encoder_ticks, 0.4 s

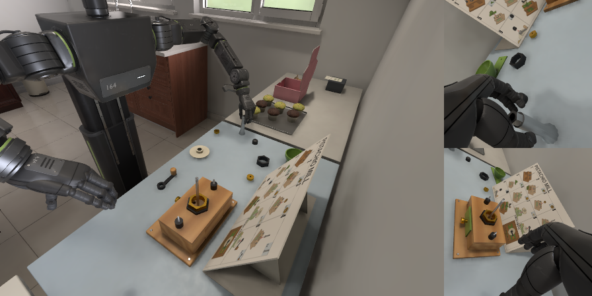R joints 115 89 -111 113 109 -60 -29, 437 -343 272, 0 0 -100, 66 75 0, 81, tips 13 -10 103, 18 89 104, 3 90 105, -11 90 102, -24 88 86. L joints 92 95 -124 114 86 -24 -16, 386 390 84, 0 0 -100, -87 50 0, 35, tips 13 -16 104, 20 -63 106, 5 -63 105, -9 -34 55, -18 -33 50. Torso joints 769. Base. Camera 771 -409 591, -42 67 -62, 83 56 4
3356,3063,781,3337,3284,1369,1723,81,13,-10,103,18,89,104,3,90,105,-11,90,102,-24,88,86,3089,3132,632,3341,3030,1776,1867,35,13,-16,104,20,-63,106,5,-63,105,-9,-34,55,-18,-33,50,769,0,0,2048

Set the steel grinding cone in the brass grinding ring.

3356,3064,781,3337,3284,1369,1723,81,13,-10,103,18,89,104,3,90,105,-11,90,102,-24,88,86,3081,3123,626,3333,3030,1792,1866,35,13,-16,104,20,-63,106,5,-63,105,-9,-34,55,-17,-33,50,769,0,0,2048
